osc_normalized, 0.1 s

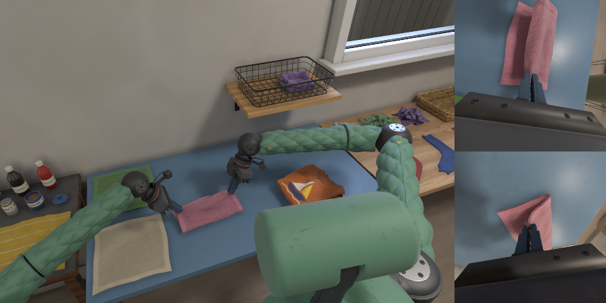R 660 -97 856, -8 38 -92, -100 -2 8, 4. L 654 118 855, -5 -59 -81, -100 -3 8, 4. Base. Camera -73 221 1714, 71 -29 -64, -39 -92 -1

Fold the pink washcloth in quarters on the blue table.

[0.038, 0.000, -0.036, 0.004, 0.018, 0.005, 0.99, 0.035, 0.000, -0.034, 0.000, 0.010, 0.005, 1.00, 0.000, 0.000, 0.000]
